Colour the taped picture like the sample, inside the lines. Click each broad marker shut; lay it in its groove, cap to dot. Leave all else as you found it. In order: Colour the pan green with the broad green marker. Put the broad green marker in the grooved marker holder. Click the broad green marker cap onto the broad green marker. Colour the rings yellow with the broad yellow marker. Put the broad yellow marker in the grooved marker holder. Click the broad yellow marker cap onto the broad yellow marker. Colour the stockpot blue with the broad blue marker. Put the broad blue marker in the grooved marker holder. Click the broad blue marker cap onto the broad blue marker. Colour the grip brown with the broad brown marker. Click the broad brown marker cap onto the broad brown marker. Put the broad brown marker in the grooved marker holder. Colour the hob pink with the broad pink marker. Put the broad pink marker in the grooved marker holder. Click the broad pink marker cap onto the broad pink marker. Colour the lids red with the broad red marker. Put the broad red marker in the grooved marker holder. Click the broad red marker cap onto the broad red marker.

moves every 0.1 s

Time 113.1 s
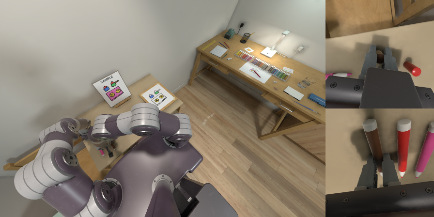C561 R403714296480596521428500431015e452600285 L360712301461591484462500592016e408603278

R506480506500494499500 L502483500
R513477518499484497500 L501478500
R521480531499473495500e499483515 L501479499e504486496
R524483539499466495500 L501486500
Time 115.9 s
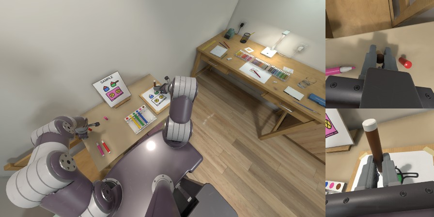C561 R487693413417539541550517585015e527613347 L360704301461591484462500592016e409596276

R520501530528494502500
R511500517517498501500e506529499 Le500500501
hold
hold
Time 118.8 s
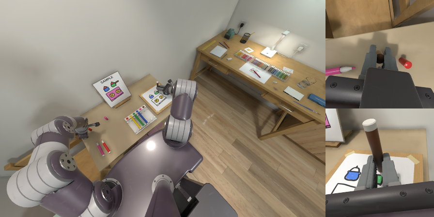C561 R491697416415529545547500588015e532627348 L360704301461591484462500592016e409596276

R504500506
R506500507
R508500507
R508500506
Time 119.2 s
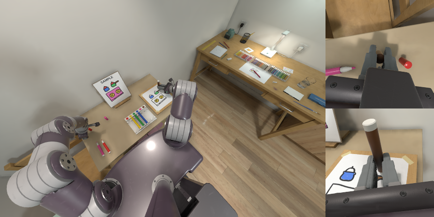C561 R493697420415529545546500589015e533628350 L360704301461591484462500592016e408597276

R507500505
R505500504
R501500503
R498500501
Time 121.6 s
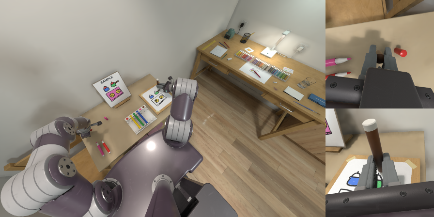C561 R491692417416531544548506587015e532620348 L366702306459591498463485592016e414592273

R479495474471506509500 L547484535526509493500
R474500470466507509500 L548484536523511489500
R473502469464508509500 L549484536519513486500
R474502468464509509500 L550482534516514484500
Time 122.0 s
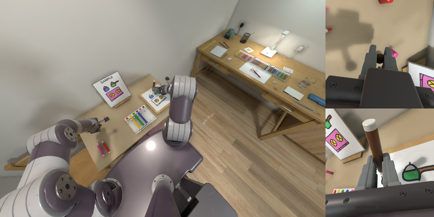C561 R481691406416539537553551567015e525610348 L386695322473590534472459587016e422585269

R475501467465509508500 L551480532513513482500
R476500465465510508500 L552478530509513481500
R476500465465510508500 L551477528504513481500
R475500465464510507500 L550475527501512481500
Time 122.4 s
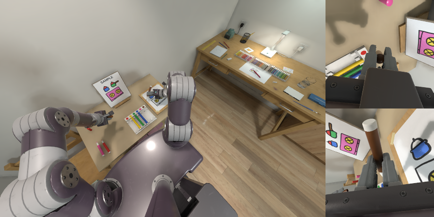C561 R471692394416545529553580529015e519603347 L405687334500588548476454585016e420573278

R475499466464510506500 L547476526498510483500
R475498466465510506500 L542482523496508487500
R475497465465510506500 L535490519497506491500
R475497465464510505500 L521495511498503495500
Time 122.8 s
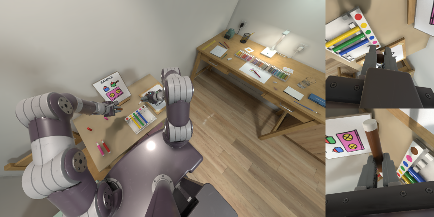C561 R460692379415549517545586475015e511597347 L424679345524587543479461590016e424569286

R475497465464510504500 L507498503500501498500
R474497466464510504500
R475498467464509504500
R477498470467508504500
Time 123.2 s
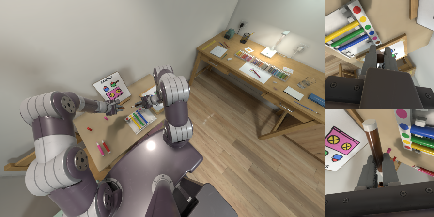C561 R448691363413550502531557423015e503595347 L427678347528586542479463590016e424569287

R480498476473506503500
R488499485484503502500
hold
R500499498499500500500
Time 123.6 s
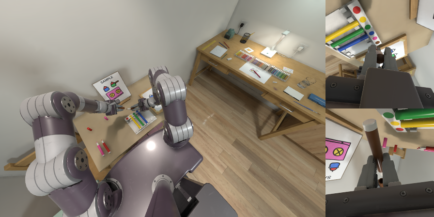C561 R442691356412546494524535410015e498597347 L427678347528586542479463590016e424569287

hold
L500499499
L501500499
L504504498
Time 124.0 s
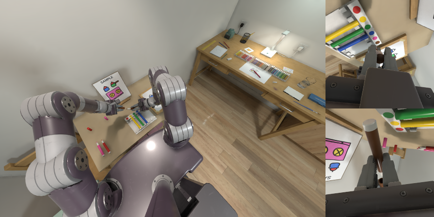C561 R442691356412547494525535410015e498597347 L428678347528586542479463590016e424569287

L507508498
L508508500
L508507501
L507506503
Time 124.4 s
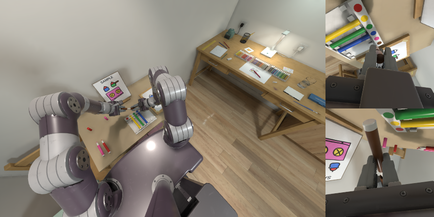C561 R442691356412547494525535410015e498597347 L431682348528586542479463590016e426572289

L506505503
L504503501
R500499499
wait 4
L499499498
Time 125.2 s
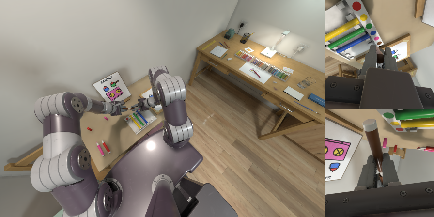C561 R442691357412547494525535410015e498597347 L432684349528586542479463590016e427574290

hold
hold
hold
L505504501
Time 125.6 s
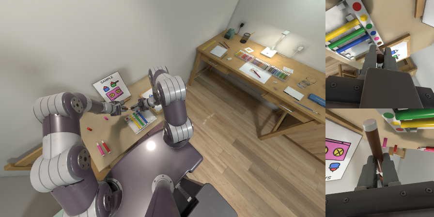C561 R442691357412547494525535410015e498597347 L432683349528586542479463590016e427574290

L509508504
L510509505
L508508505
L507507504
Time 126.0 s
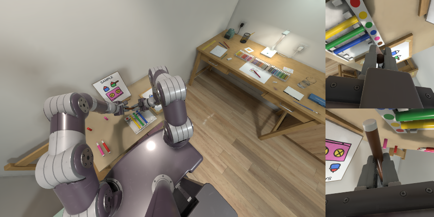C561 R443692357412547495524535410015e498597347 L436687351528586542479463590016e429577292

L507506504
L508508504
L509509505
L508509504
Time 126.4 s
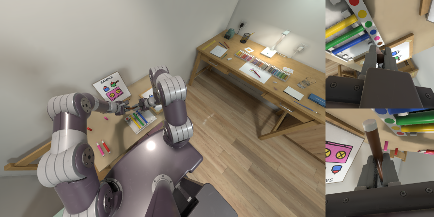C561 R444693358413549496524535409015e499597347 L437688352527587542479463591016e430578293

hold
L507507503
hold
L506506503
L503503501
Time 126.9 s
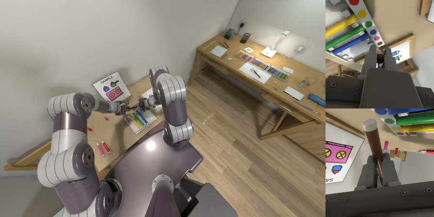C561 R444693358413549496524535409015e499596347 L437688352527587542479463591016e430578293

L499499498
L496496496
L494495495
L496496496
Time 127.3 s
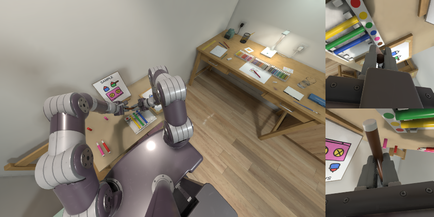C561 R442691357412547495524535410015e498596347 L436687351527587542479463590016e429577292

hold
L498497498
hold
L498498498501500499518
hold
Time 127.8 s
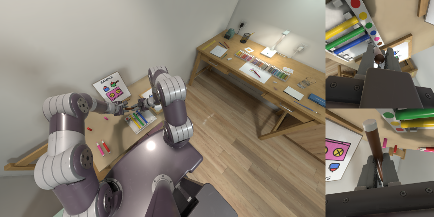C561 R442691356412547494525535410015e498596347 L435687351527586542479462590034e429576292

hold
hold
R501500500 L500497498
R507506503 L497489494
